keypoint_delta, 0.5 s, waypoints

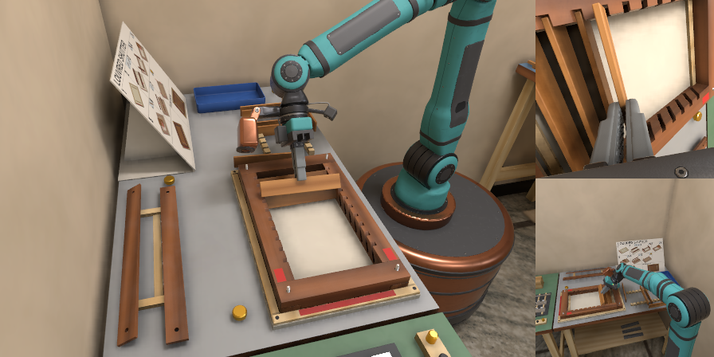R 81 527 680, 12 76 -64, 19 -65 -74, 5. Camera 607, 1 62 78, 100 -2 0

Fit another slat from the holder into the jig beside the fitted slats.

R500507493506497497504504504
